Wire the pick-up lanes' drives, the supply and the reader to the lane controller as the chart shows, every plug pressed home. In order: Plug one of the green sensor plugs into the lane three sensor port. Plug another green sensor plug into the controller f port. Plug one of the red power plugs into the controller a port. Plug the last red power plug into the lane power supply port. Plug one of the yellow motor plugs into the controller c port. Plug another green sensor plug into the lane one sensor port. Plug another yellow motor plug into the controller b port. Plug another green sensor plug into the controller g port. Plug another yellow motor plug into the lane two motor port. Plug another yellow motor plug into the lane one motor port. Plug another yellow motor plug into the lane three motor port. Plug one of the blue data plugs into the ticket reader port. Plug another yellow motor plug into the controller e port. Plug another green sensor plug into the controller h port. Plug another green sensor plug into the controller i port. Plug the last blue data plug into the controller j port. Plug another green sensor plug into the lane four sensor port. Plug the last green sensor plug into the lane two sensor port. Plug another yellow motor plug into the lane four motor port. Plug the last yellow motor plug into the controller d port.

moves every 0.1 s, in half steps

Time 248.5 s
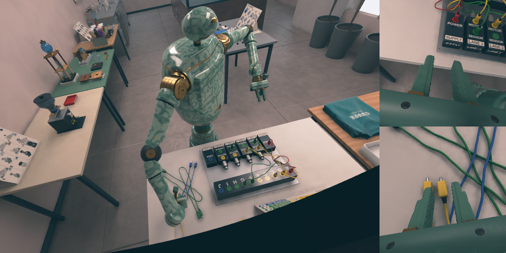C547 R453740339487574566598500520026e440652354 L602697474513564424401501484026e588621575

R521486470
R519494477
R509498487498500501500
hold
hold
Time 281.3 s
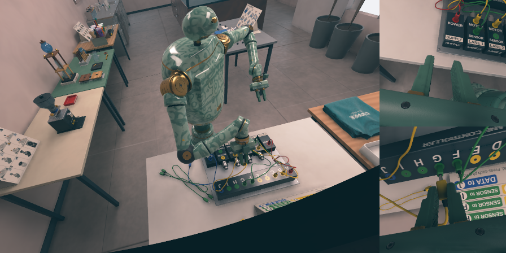C547 R550705363508588453598502520014e477668360 L602697474513564424401501484026e588621575

R597546522449518488500e604538572
R589552518452516492500
R568554507465510493500
R542552495478504493500
R519532493489502497500
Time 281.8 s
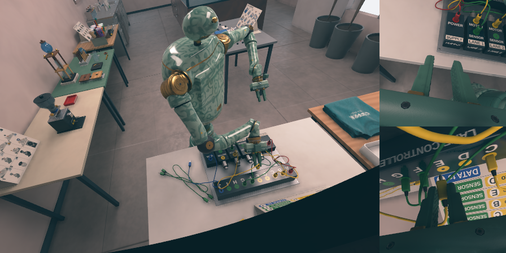C547 R568719365505567426600501507014e500673375 L602697474513564424401501484026e588621575

R505508497
hold
hold
R502482493
R504466484
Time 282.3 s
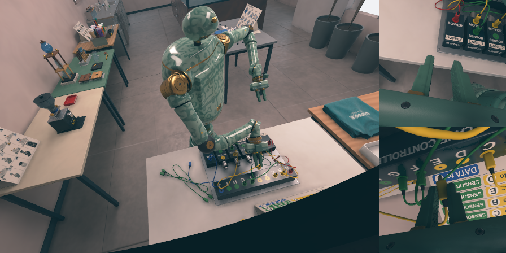C547 R569717364505567426600501507014e501672375 L602697474513564424401501484026e588621575

R510474468
R515490455
R517498448
R516502450
R512514460499498498500
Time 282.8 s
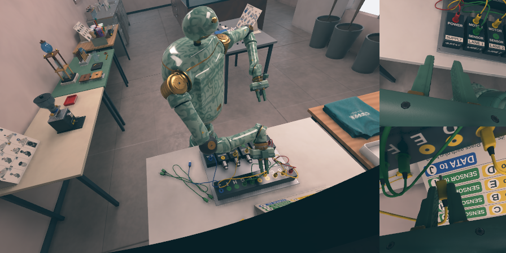C547 R573715351505567426600501507014e503667370 L602697474513564424401501484026e588621575

R509528471
R504538484
R501540498
R499536502
R497528503
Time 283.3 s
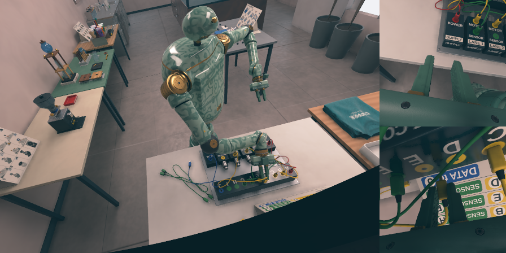C547 R574726349506566425600500508014e505666371 L602697474513564424401501484026e588621575

R495514503
R490504509
R487500512
R487500512
R488500511
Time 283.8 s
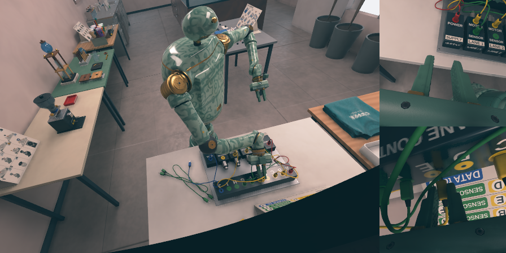C547 R572727351506566425600500508014e503668371 L602697474513564424401501484026e588621575

R488500511e495500497
R488500511
R488500511
R487500512
R487502514
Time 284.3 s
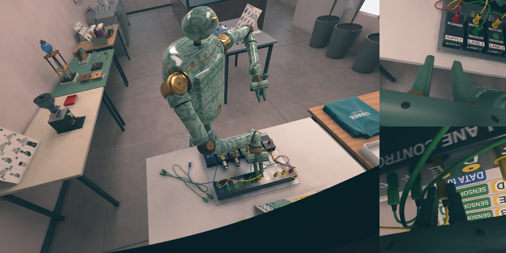C547 R569727354506566425600500508014e501669371 L602697474513564424401501484026e588621575

R487500512
R490500511
R500500500
R510498489
R513498486
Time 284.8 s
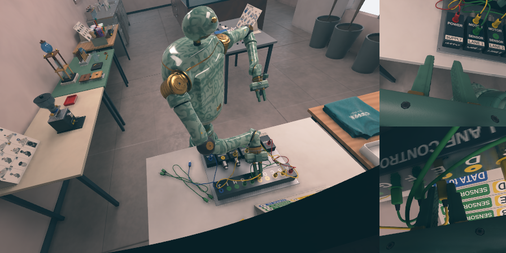C547 R568727354505567426600500508014e500669371 L602697474513564424401501484026e588621575

R512496489
R506496492
hold
hold
hold
R498504501
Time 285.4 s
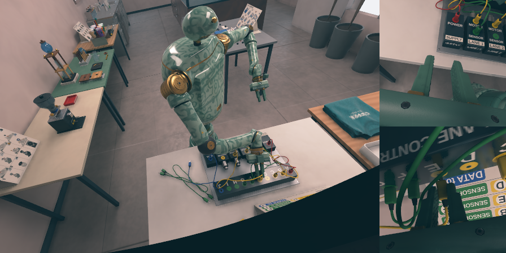C547 R570726353506567426600500508014e501668371 L602697474513564424401501484026e588621575

R498510501
R498510501
R500512500
R500514500
R500516500
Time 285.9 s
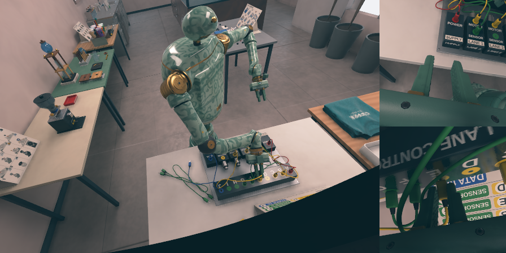C547 R569728353505566425600500508014e502669372 L602697474513564424401501484026e588620575

R499518498
R499516498
R500516500
R500518500
R501502498502500499500
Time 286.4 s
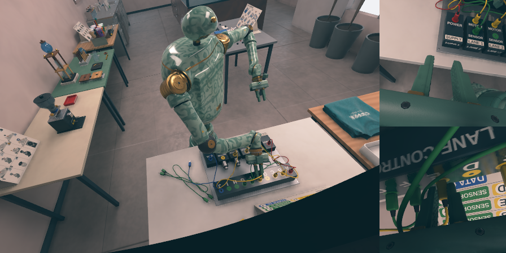C547 R569729353506565424600500507014e502669373 L602697475513564424401501484026e588620575

hold
hold
hold
hold
hold
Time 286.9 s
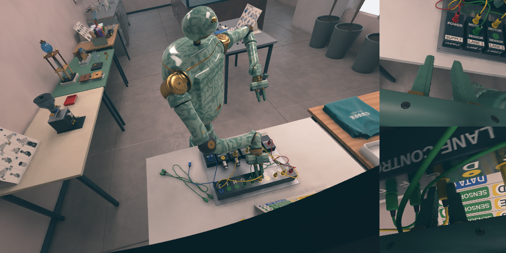C547 R569729353505566425600500507014e502669372 L602697474513564424401501484026e588621575

R500500500500500500500
hold
hold
hold
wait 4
R500500500500500500514
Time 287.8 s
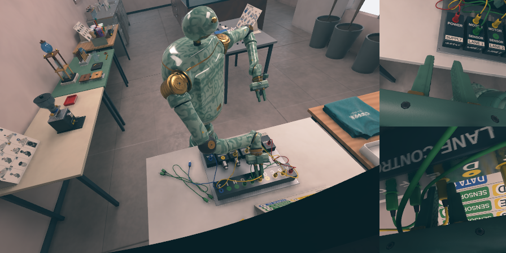C547 R569729353505566425600500507015e502669372 L602697474513564424401501484026e588621575

R500500500500500500512
R499498502
R497480519502500499500
R496456538
R488444534511510501500
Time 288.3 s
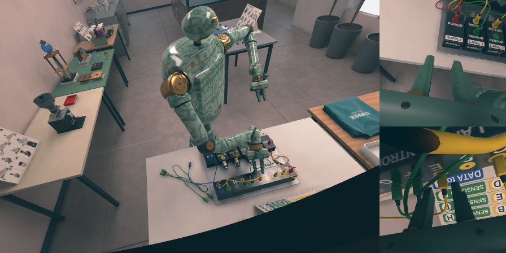C547 R569723358505567426600500507026e500670373 L602697474513564424401501484026e588621575

R477444516523524502500
R465450501531532500500
R455460493534536497500
R449468488534538495500e473518509
R449472486534538495500e477520514
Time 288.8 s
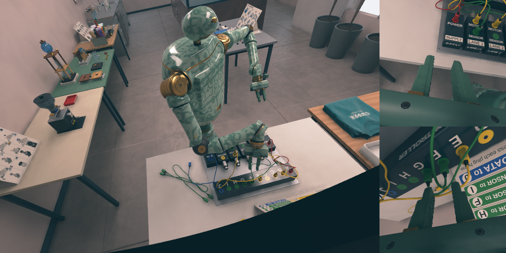C547 R558711358488587452597500476026e494674374 L602697474513564424401501484026e588621575

R451478486533540491500e472508497
R451482486530540488500e462476448
R446486485529542486500e447456423
R444488484529542486500e436456430
R445490486529544484500e427462443
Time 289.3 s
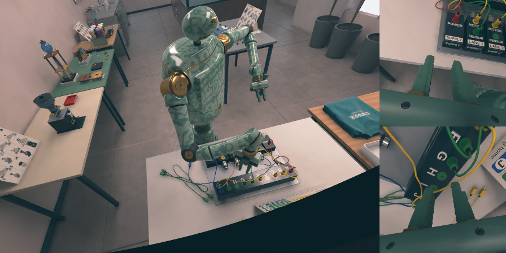C547 R544707354488598483581500441026e482669363 L602697474513564424401501484026e588620575

R446494489528544480500e419472459
R448496489526544479500e414486481
R447498487521544478500
R447500487517544477500
R446500485515544478500
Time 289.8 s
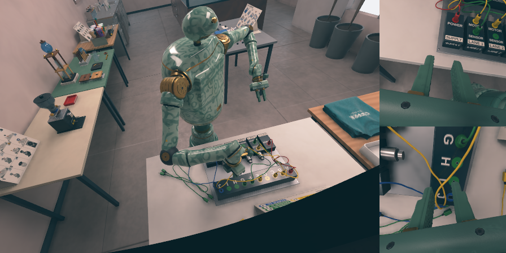C547 R529706351507600505550500413026e457665358 L602697474513564424401501484026e588621575

R446502485513544478500e408498528
R447504487510544477500e414506543
R447508487507546478500e417510555
R446514485505546480500e424516565
R446520485503546481500e436522579
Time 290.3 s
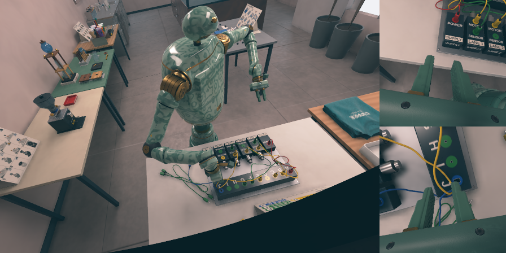C547 R515708346531595504508502400026e434667371 L602697474513564424401501484026e588620575

R447526487499548482500e448528592
R447532487498548484500e462532599
R447540487496550485500e476534606
R453546487495548489500e492532603
R453554487496550491500e505530600
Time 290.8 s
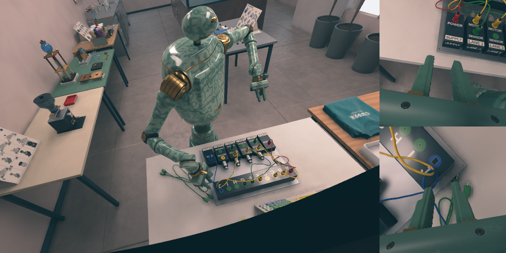C547 R500719342543589484462501407026e424675398 L602697474513564424401501484026e588620575

R458562488496550493500e518530592
R463566491495546495500e527528582
R477566491495538497500e537526563
R494560493498526501500e539524537
R501540498500516500500
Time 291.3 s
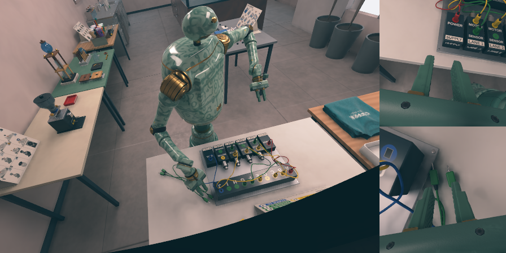C547 R493734339537587468434501425026e431682417 L602697474513564424401501484026e588621575

R504516501
hold
hold
hold
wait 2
R502498499
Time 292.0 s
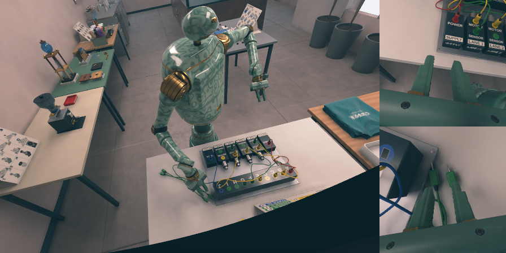C547 R493736339537587467432501427026e433683418 L602697474513564424401501484026e588621575

hold
hold
R500500500500500500495
hold
R502502499
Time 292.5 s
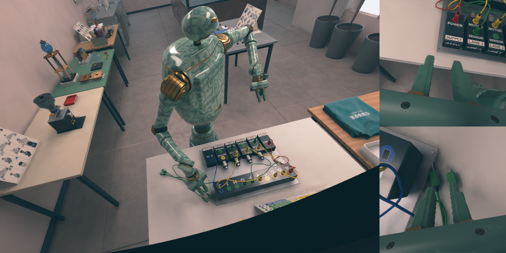C547 R494736339537587467432501427021e433683418 L602697474513564424401501484026e588621575

R504504501
R507506502
R509506502
R508506500
R508506500
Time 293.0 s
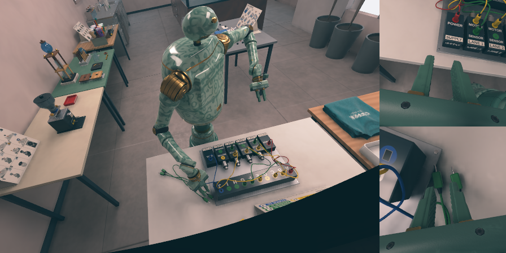C547 R495738340537587467432501427021e435684418 L602697474513564424401501484026e588621575

R508506500
R509508502
R507508502
R506508500
R506508498
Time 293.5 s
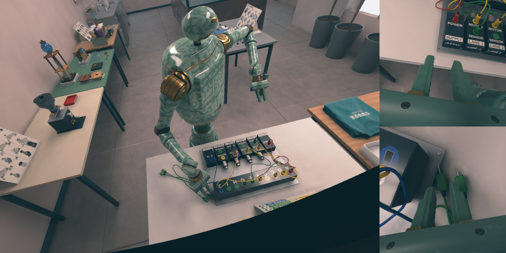C547 R498740340537587467432501427021e437684418 L602697474513564424401501484026e588621575

R506508498
R506508498
R506508498
R504510499
R504510499
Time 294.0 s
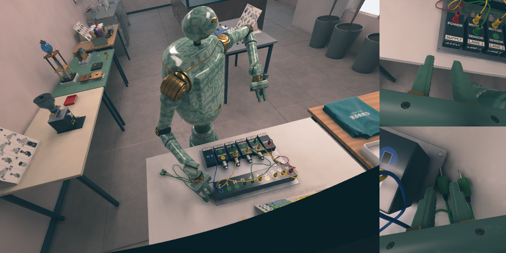C547 R499743339537587467432501427021e438685417 L602697474513564424401501484026e588621575

R503510497
R501508498
R501506498
R502506499
R504506499
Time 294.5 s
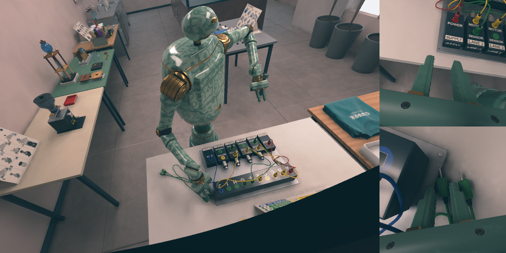C547 R500745339537587467431501427021e439686416 L602697474513564424401501484026e588621575

R503506497
R501508498
R501508498
hold
hold
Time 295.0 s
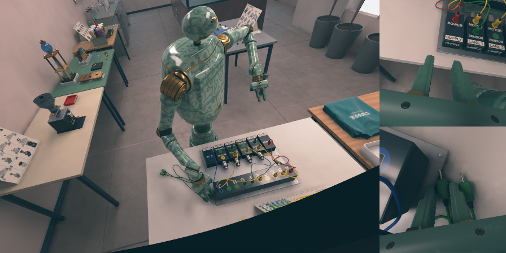C547 R501747338537587467432501427021e440686415 L602697474513564424401501484026e588621575

R499502498498500501479
hold
hold
hold
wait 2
R502464499502508501500
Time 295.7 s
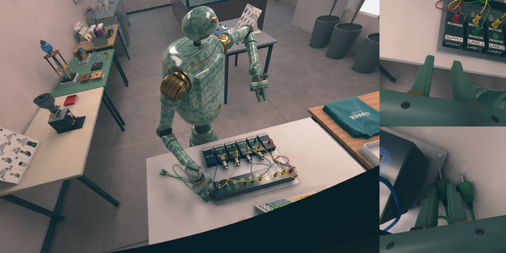C547 R500746338536587466431501428014e440686416 L602697474513564424401501484026e588621575

R504426499502516501500
R507404496505528505500e539512515
R509396494508542508500e572522508
R509400496513548511500e598526495
R509410494518546512500e623522478
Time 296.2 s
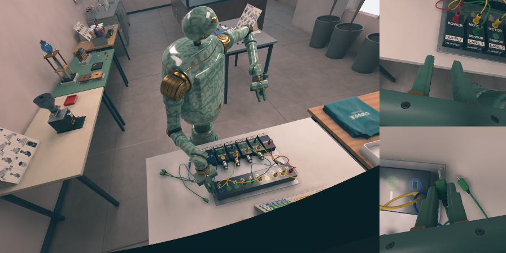C547 R502720337519591464411501454014e454690418 L602697474513564424401501484026e588621575

R509416494524546512500
R509422494528544511500
R509426496532542510500
R509430496534540510500
R512432497537540507500
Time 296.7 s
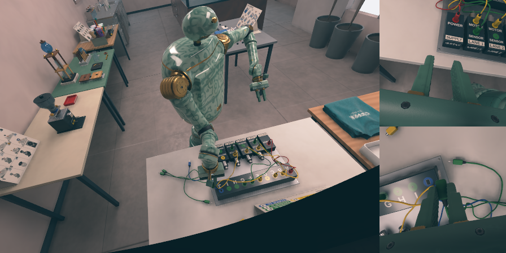C547 R505700336502599487400501493014e501684407 L602697474513564424401501484026e588621575

R516438498538538504500
R526444495540534502500
R531452492541532500500
R538476488542532495500
R544500485541532491500e526410431
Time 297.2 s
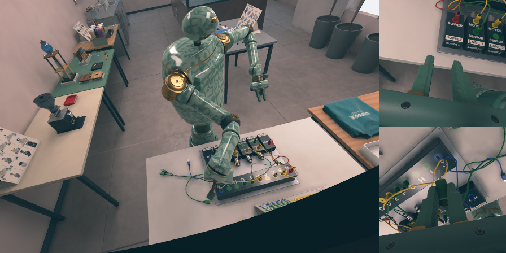C547 R513690333507596526403500526014e531652389 L602697474513564424401501484026e588621575

R540522486541532489500e507426432
R532538489538530486500e486448431
R523546492537528482500e469464429
R517550494536528480500e456476427
R515552496536530478500e444492428
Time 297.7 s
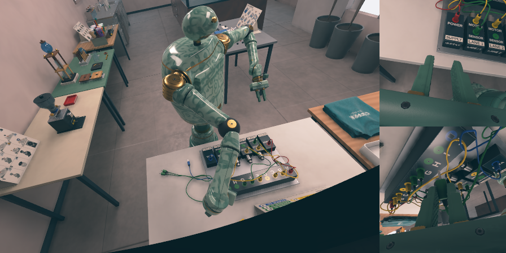C547 R521702331532577555414499551014e526638369 L602697474513564424401501484026e588620575

R514554498535528476500
R515554500535526474500
R513554503531526475500
R512548505520520482500
R511542510512512489500
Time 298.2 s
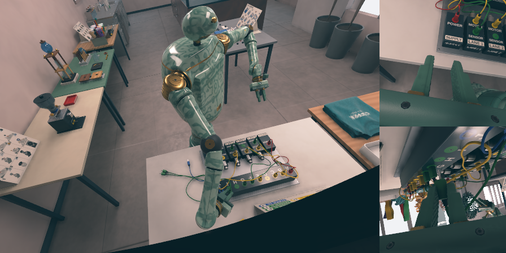C547 R525716331558551564426499568014e506646355 L602697474513564424401501484026e588620575

R506524509505506495500
R501508504
R498502501500500500500
hold
R498500501
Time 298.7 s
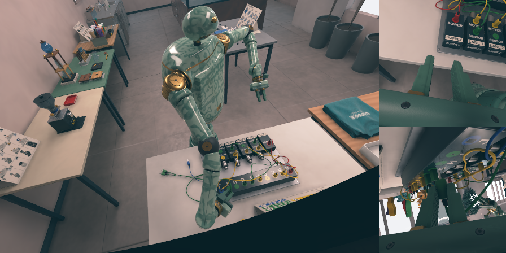C547 R526718332559550563427499569014e503649355 L602697474513564424401501484026e588620575

hold
hold
hold
R499498502
hold
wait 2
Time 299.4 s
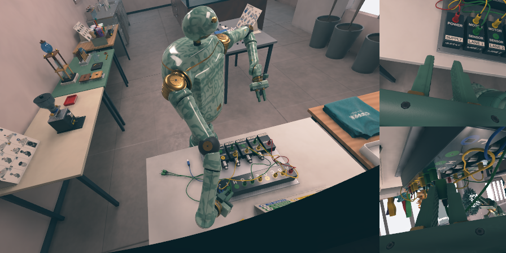C547 R525718332559550563427499569014e504649356 L602697474513564424401501484026e588620575

R509490510
R520480522
R533484531501500498500
R539494537
R537502538
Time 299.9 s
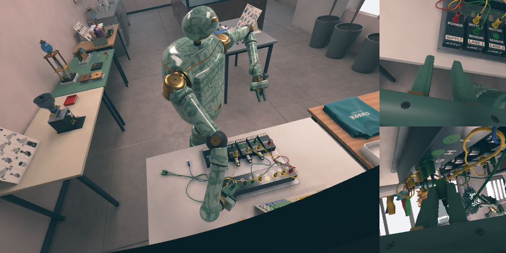C547 R532716339560549563428500569014e513645360 L602697474513564424401501484026e588620575

R534510535
R523524523501500498500
R506536509
R501536502
R500528500500500500500
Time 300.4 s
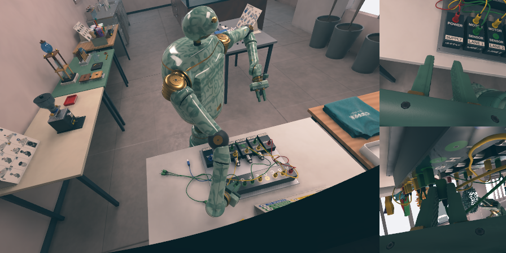C547 R537722344560548564427500569014e514651364 L602697474513564424401501484026e588620575

R499514502
R499502504
R501498504
hold
hold
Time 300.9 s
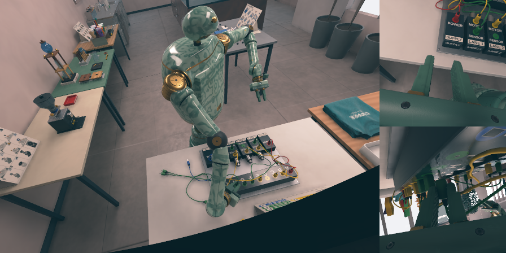C547 R537724344560548564427500569014e513652364 L602697474513564424401501484026e588620575

R500500500
R500504500
R498508501
R499510502
R499510502
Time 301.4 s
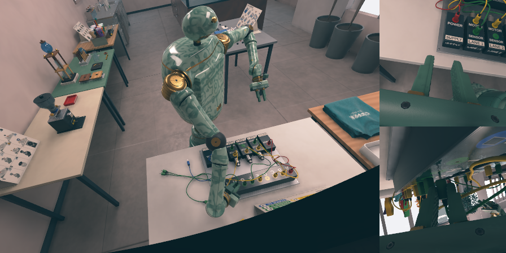C547 R537726345560547564427500569014e512653364 L602697474513564424401501484026e588620575

R500510500
R500512500
R500512500
R500512500
R500514500
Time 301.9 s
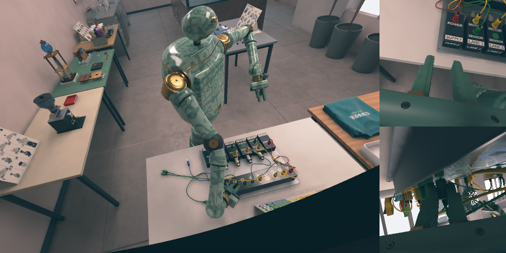C547 R537728345560547564427500569014e509655364 L602697474513564424401501484026e588620575

R500514500
R500512500
R500514500
R501502498500500500500
R500502500
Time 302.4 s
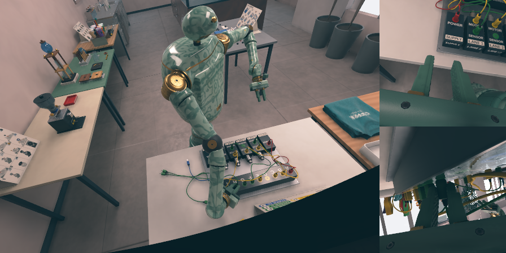C547 R537729344560546565427500568014e508656363 L602697474513564424401501484026e588620575

R502502499499502502500
hold
hold
hold
R499500498
hold
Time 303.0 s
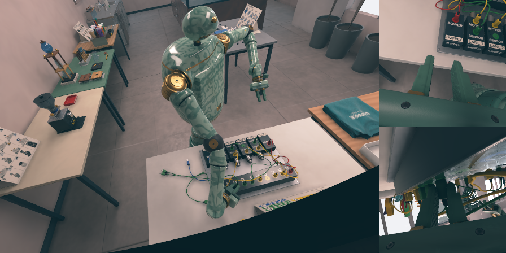C547 R537729345560547564427499569014e509656364 L602697474513564424401501484026e588620575

hold
hold
R500500500500500500500
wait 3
R500500500500500500514
R500500500500500500512
hold
R486486487498500501500
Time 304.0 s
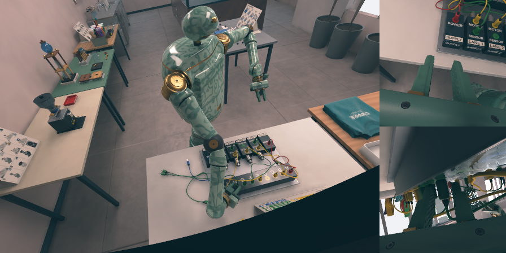C547 R537728344560547564427499569026e509656364 L602697474513564424401501484026e588620575

R467462467
R457450470495504505500
R456446491489510513500
R457442511484512517500
R441456526479516522500
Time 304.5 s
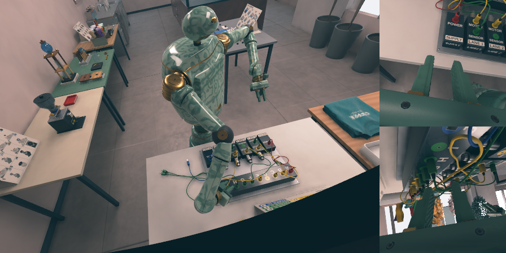C547 R525714341560560553434500575026e519643364 L602697474513564424401501484026e588620575

R415478539475520531500
R402492546474522536500
R402498546475524538500e535530570
R406502543475524540500
R408504543478524541500
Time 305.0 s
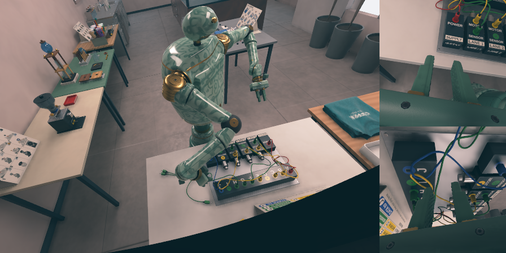C547 R499713353543588522453501588026e531646381 L602697474513564424401501484026e588621575

R412502542480524542500
R409502540481524544500
R409502540483524546500e497550585
R411502540485524547500
R413502539487526545500e509504551
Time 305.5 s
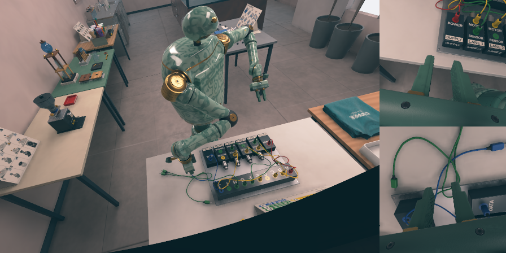C547 R474713364505600501475501597026e531658402 L602697474513564424401501484026e588620575

R411502540489526546500e529458507
R409500540492524548500e530452494
R408502543494524549500e516470500
R406514545499524550500e504494509
R408528545500524549500e493516514
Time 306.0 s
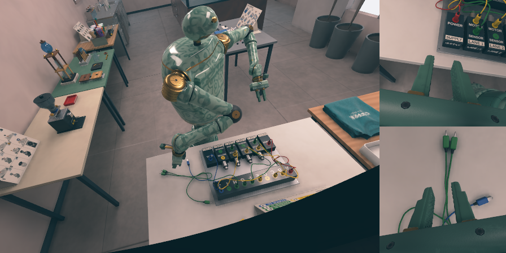C547 R449715375461592499499500600026e536651402 L602697474513564424401501484026e588620575

R424556534502524547500e490522509
R446584524503524545500e486518487
R468590512501518537500e483518475
R481582505503512526500e479524474
R488552503502506514500e481518482
